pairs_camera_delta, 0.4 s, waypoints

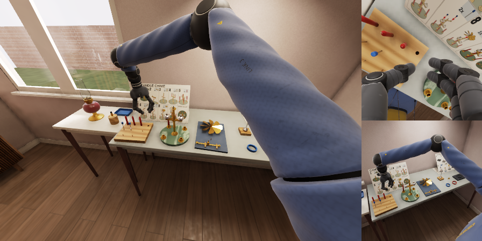R -241 -68 826, 8 75 66, 88 -37 31, 24, tips 0 -24 176, 15 23 178, -15 22 178. Base. Head -7 34. Camera 1376, 0 -82 -57

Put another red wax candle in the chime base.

position x=-56 y=+16 z=+16 rotation rx=-0.1 ry=-0.7 rz=+0.1 thumb thumb_x=+0 thumb_y=+0 thumb_z=+0 index index_x=+0 index_y=+0 index_z=+0 middle middle_x=+0 middle_y=+0 middle_z=+0 | base forward=+0 left=+0 turn_left=+0.0
